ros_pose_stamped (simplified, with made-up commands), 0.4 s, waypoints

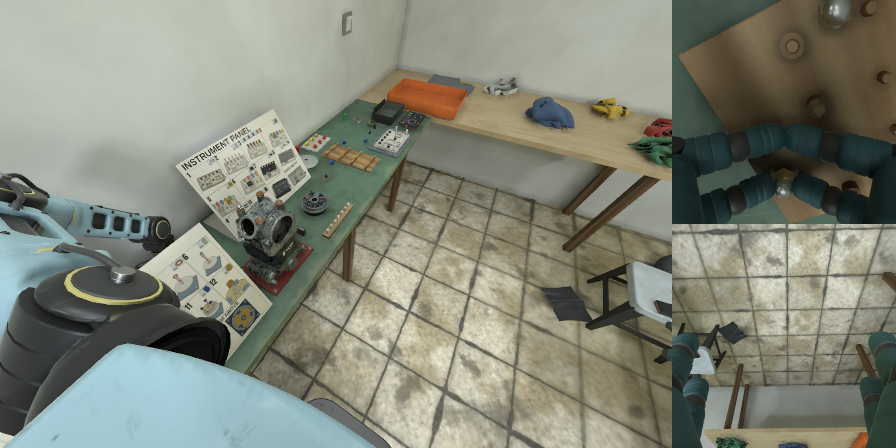R 419 -339 1137, 34 0 -94, 0 100 0, 112, tips 19 -66 131, 19 66 131, -19 66 131, -19 -66 131. L 212 625 785, 0 0 -100, 34 94 0, 0, tips 19 7 108, 19 -6 108, -19 -12 109, -19 13 109. Base. Head 31 49. Camera 119 42 1464, 56 34 -75, 52 -85 0
right_pose: {position: {x: 0.4193, y: -0.3393, z: 1.1375}, orientation: {x: 0.001, y: 0.985, z: 0.001, w: 0.172}}
right_gripper: {position: 0.1117}
right_thumb: {thumb_x: 0.0186, thumb_y: -0.0660, thumb_z: 0.1311}
right_index: {index_x: 0.0186, index_y: 0.0660, index_z: 0.1311}
right_middle: {middle_x: -0.0186, middle_y: 0.0660, middle_z: 0.1311}
right_ring: {ring_x: -0.0186, ring_y: -0.0660, ring_z: 0.1311}
left_pose: {position: {x: 0.2116, y: 0.6254, z: 0.7850}, orientation: {x: 0.174, y: 0.985, z: -0.001, w: 0.000}}
left_gripper: {position: 0.0000}
left_thumb: {thumb_x: 0.0185, thumb_y: 0.0068, thumb_z: 0.1079}
left_index: {index_x: 0.0186, index_y: -0.0065, index_z: 0.1077}
left_middle: {middle_x: -0.0186, middle_y: -0.0123, middle_z: 0.1089}
left_ring: {ring_x: -0.0186, ring_y: 0.0127, ring_z: 0.1089}
base: {forward: 0.0000, left: 0.0000, turn_left: 0.000}
head: {pan: 0.548, tilt: 0.850}

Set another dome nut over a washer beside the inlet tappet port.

right_pose: {position: {x: 0.4191, y: -0.3395, z: 1.1375}, orientation: {x: 0.001, y: 0.985, z: 0.001, w: 0.172}}
right_thumb: {thumb_x: 0.0186, thumb_y: -0.0658, thumb_z: 0.1312}
right_index: {index_x: 0.0186, index_y: 0.0657, index_z: 0.1312}
right_middle: {middle_x: -0.0186, middle_y: 0.0657, middle_z: 0.1312}
right_ring: {ring_x: -0.0186, ring_y: -0.0657, ring_z: 0.1312}
left_pose: {position: {x: 0.2274, y: 0.6188, z: 0.8452}, orientation: {x: 0.052, y: 0.999, z: -0.007, w: -0.001}}
left_thumb: {thumb_x: 0.0185, thumb_y: 0.0051, thumb_z: 0.1076}
left_index: {index_x: 0.0186, index_y: -0.0040, index_z: 0.1067}
left_middle: {middle_x: -0.0186, middle_y: -0.0073, middle_z: 0.1061}
left_ring: {ring_x: -0.0186, ring_y: 0.0087, ring_z: 0.1068}
